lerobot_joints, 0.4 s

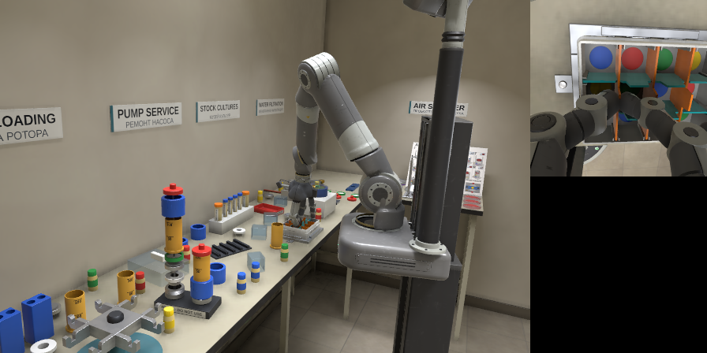R joints 2 28 -53 130 35 36 7, 343 -333 67, 7 -12 -99, -24 -96 10, 0, tips 0 -10 175, 30 98 176, 0 9 177, -30 99 175. Torso joints 697. Base. Camera 139 1222 595, 21 -95 -22, -97 -22 3
{"j1.pos": 2.1, "j2.pos": 28.5, "j3.pos": -52.6, "j4.pos": 130.1, "j5.pos": 35.3, "j6.pos": 35.7, "j7.pos": 6.8, "grip.pos": 0, "thumb_x.pos": 0.0, "thumb_y.pos": -10.3, "thumb_z.pos": 175.1, "index_x.pos": 30.3, "index_y.pos": 97.5, "index_z.pos": 175.6, "middle_x.pos": 0.0, "middle_y.pos": 8.8, "middle_z.pos": 177.1, "ring_x.pos": -30.3, "ring_y.pos": 99.0, "ring_z.pos": 175.1, "t1.pos": 696.5, "forward.pos": 0.0, "left.pos": 0.0, "turn_left.pos": 0.0}

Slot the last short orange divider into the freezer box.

{"j1.pos": 2.2, "j2.pos": 28.5, "j3.pos": -52.4, "j4.pos": 130.1, "j5.pos": 35.5, "j6.pos": 35.5, "j7.pos": 6.7, "grip.pos": 1, "thumb_x.pos": 0.0, "thumb_y.pos": -14.0, "thumb_z.pos": 175.3, "index_x.pos": 30.3, "index_y.pos": 97.4, "index_z.pos": 175.6, "middle_x.pos": 0.0, "middle_y.pos": 13.2, "middle_z.pos": 177.5, "ring_x.pos": -30.3, "ring_y.pos": 98.8, "ring_z.pos": 175.2, "t1.pos": 696.5, "forward.pos": 0.0, "left.pos": 0.0, "turn_left.pos": 0.0}
